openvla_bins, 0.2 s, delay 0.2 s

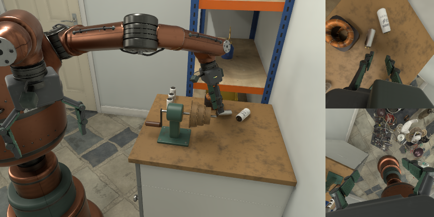R -268 84 604, 0 85 53, -83 30 -47, 138. L 242 -9 1095, 28 87 40, 24 34 -91, 43. Camera 1556, 0 -85 -53

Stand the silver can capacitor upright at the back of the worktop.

128 128 128 128 128 128 255 130 129 137 132 132 124 80
